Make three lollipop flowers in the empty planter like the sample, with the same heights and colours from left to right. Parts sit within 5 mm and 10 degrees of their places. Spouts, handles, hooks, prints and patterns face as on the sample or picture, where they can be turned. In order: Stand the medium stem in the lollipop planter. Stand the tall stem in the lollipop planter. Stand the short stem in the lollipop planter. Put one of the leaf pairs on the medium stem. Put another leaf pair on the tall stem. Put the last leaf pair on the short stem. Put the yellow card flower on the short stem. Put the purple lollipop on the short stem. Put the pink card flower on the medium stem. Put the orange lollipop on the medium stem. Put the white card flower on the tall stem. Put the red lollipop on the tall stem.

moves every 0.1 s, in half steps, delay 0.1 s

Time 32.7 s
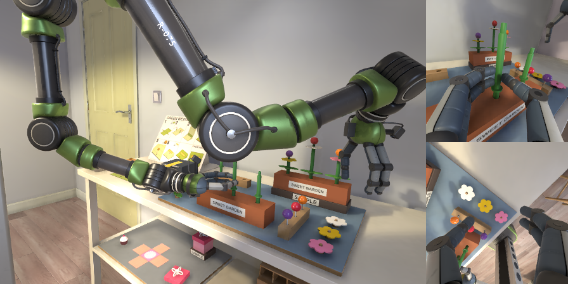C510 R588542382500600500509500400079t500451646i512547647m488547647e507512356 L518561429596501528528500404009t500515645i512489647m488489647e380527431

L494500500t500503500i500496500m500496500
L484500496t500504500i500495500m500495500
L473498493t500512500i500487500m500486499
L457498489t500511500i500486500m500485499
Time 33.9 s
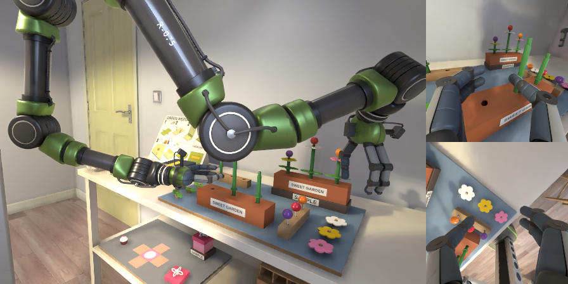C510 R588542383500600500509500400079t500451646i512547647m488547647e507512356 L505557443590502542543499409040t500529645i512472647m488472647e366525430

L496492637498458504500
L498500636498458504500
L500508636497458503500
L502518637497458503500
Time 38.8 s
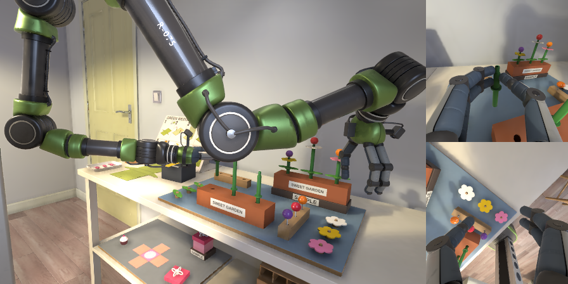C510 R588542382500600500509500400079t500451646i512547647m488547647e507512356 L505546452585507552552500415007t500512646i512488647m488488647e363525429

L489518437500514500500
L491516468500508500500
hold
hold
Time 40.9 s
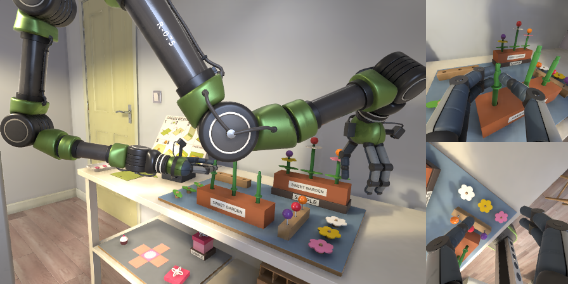C510 R588543383500600500509500400079t500451646i512547647m488547647e507512356 L502553441589512545545504411006t500512645i512489647m488489647e361524431

hold
hold
L497492501
L497488501t500496498m500502499
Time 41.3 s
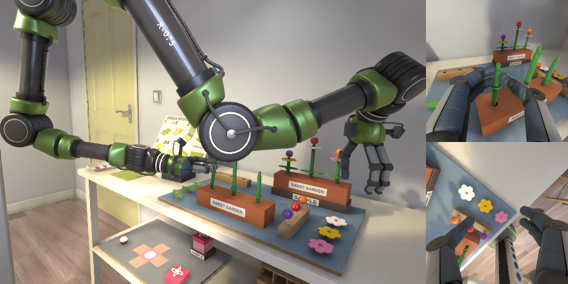C510 R588542382500600500509500400079t500451646i512547647m488547647e507512356 L502552441589512545545504411006t500512645i512489647m488489647e361524431

L497482501i500504498
L498482499t500497499
L498486499
hold
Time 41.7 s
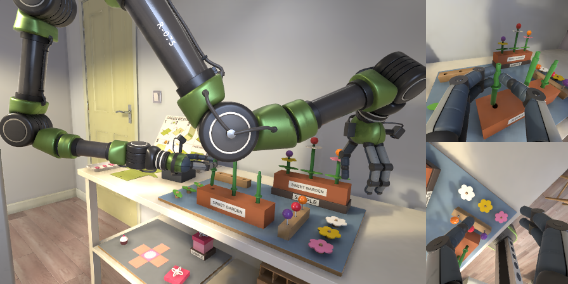C510 R588542383500600500509500400079t500451646i512547647m488547647e507512356 L502550441589512545545504411006t500512645i512489646m488488647e360524431

hold
L496498500
hold
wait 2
L498500499501500498500
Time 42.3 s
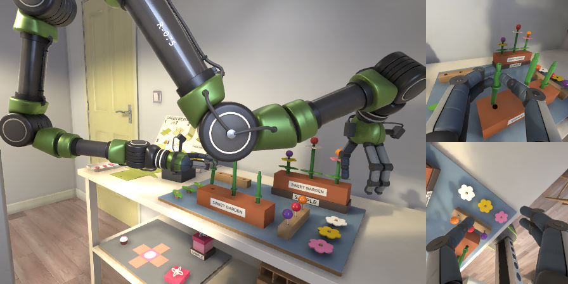C510 R588542382500600500509500400079t500451646i512547647m488547647e507512356 L502549441589512545545504411006t500512645i512489646m488488647e360524431

L496502498497500492500
L493504497495500487500
L492506499493500484500
L492510499495500487500i500502499
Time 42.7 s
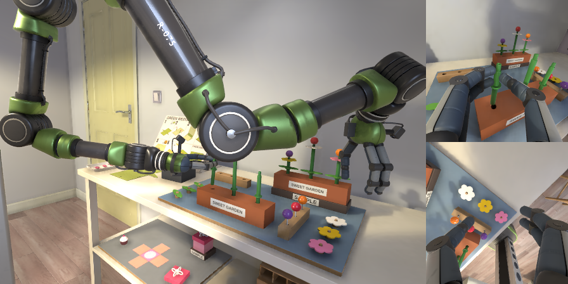C510 R588542382500600500509500400079t500451646i512547647m488547647e507512356 L501550440589509544544500410006t500512645i512489646m488488647e360524431

L495512502
L496514500498500495500
L497514501
L497514501
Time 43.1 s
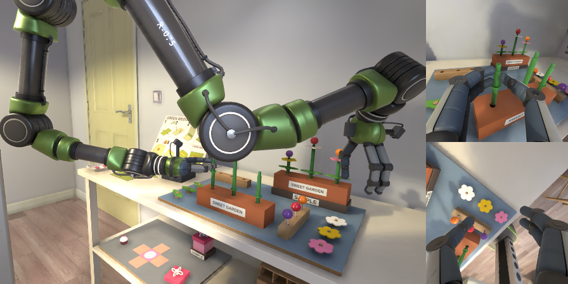C510 R588542382500600500509500400079t500451646i512547647m488547647e507512356 L501552441590506544544496410006t500512645i512489646m488488647e360524431

L497514501
L498514499
L498514499
L498514499
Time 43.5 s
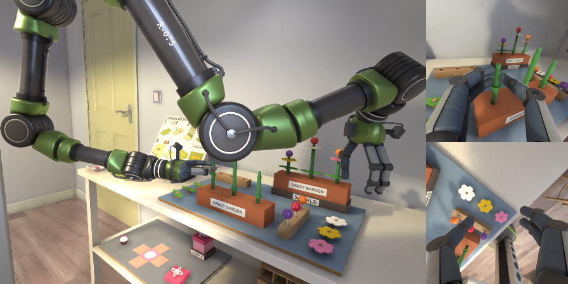C510 R588542383500600500509500400079t500451646i512547647m488547647e507512356 L501555441590506544544496410006t500512645i512489646m488488647e361524431

L496514498
L496514498
L496514498
L497514501
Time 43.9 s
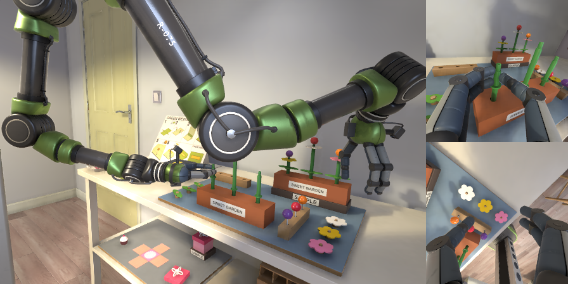C510 R588542382500600500509500400079t500451646i512547647m488547647e507512356 L501557440590506544544496410006t500512645i512489646m488488647e362525431

L497514501
L497514501
L498514499
L498514499
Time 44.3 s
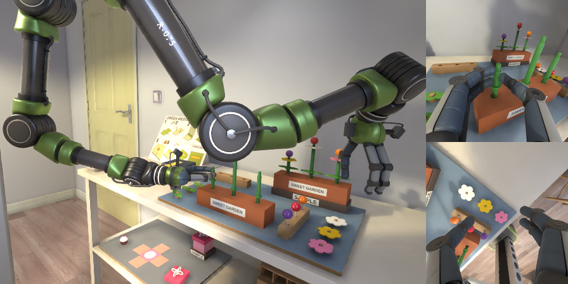C510 R588542382500600500509500400079t500451646i512547647m488547647e507512356 L501560441590506544544496410006t500512645i512489646m488488647e363525431

L498512499
hold
hold
hold
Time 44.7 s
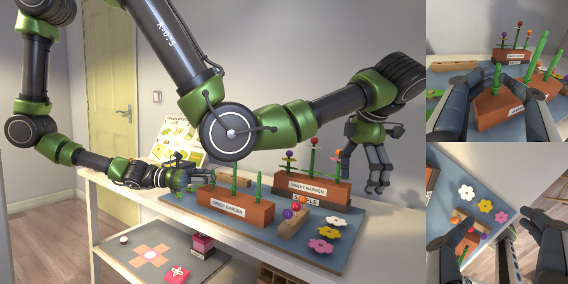C510 R588542383500600500509500400079t500451646i512547647m488547647e507512356 L501561441590506544544496410006t500512645i512489646m488488647e364525431

hold
Lt500499500i500501500m500501500
L496500498t500501500i500499500m500499500
L493500497t500502500i500498500m500498500
L483500493t500503500i500496500m500496500
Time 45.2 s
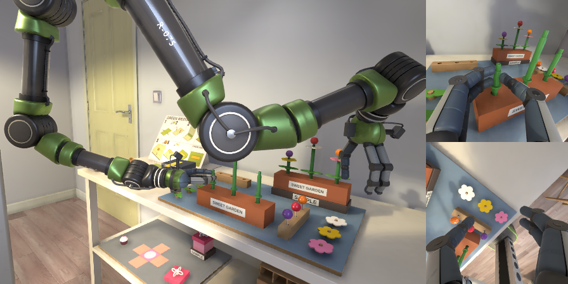C510 R588542382500600500509500400079t500451646i512547647m488547647e507512356 L501561441590506544544496410008t500513646i512488647m488487647e364525431

L472498489t500504500i500495500m500495500
L460498481t500511500i500489500m500489500
L450498479t500518500i500482500m500483500
L450498486492496508500t500519500i500482500m500482500
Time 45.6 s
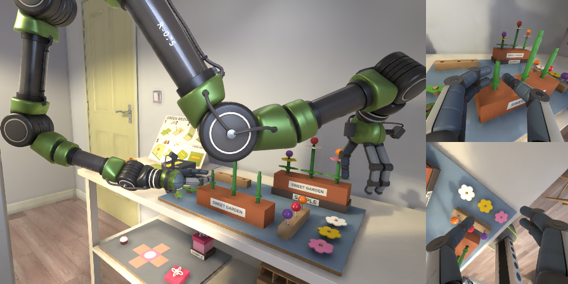C510 R588542382500600500509500400079t500451646i512547647m488547647e507512356 L496561438590506544544496410029t500524646i512477647m488477647e359524432

L457498500483492515500
L471500512475486520500
L485506522471484523500
L492506531464476524500
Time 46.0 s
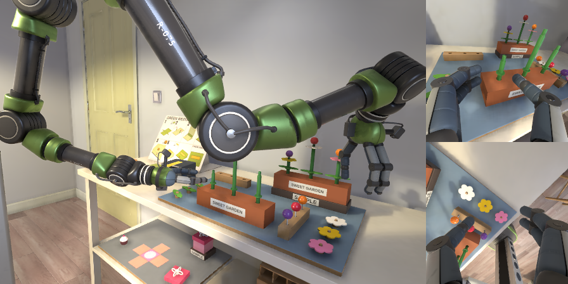C510 R588542383500600500509500400079t500451646i512547647m488547647e507512356 L490562439586520548550491414054t500536646i512465647m488465647e353522433

L498504547453462524500
L501502556445450523500
L502498557445444518500
L502496553447444513500
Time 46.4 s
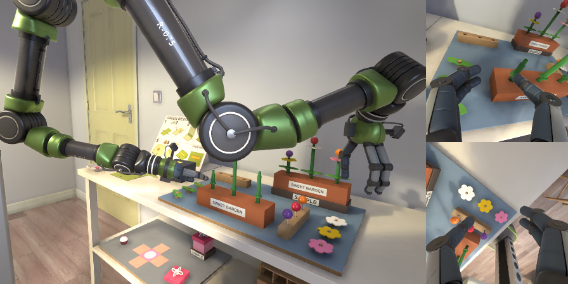C510 R588542383500600500509500400079t500451646i512547647m488547647e507512356 L490564447568546557571477433055t500536646i512465647m488464647e355523433

L504494549450446512500
L503498545450448512500
L505500541450450512500
L506502539450452512500
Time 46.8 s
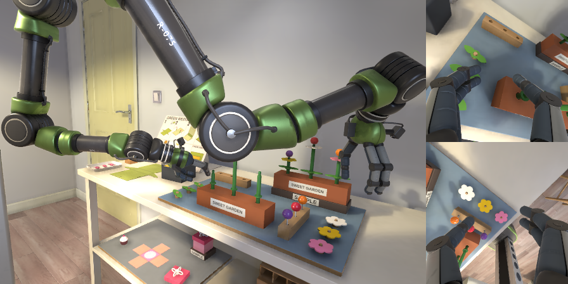C510 R588542383500600500509500400079t500451646i512547647m488547647e507512356 L491564455547567558588468466055t500536646i512465647m488464647e363525432

L505502541450452512500
L505502541452452513500
L505502541452450511500
L506504539455448510500
